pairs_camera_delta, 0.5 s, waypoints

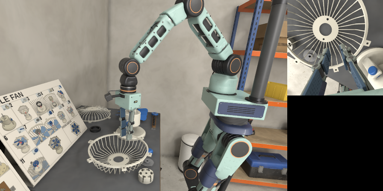R -74 160 742, -7 96 26, -70 -23 68, 28. Base. Camera 449, 7 -96 -26

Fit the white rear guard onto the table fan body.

position x=+70 y=-3 z=+45 rotation rx=+0.1 ry=-0.5 rz=-0.2 | base forward=+0 left=+0 turn_left=+0.0
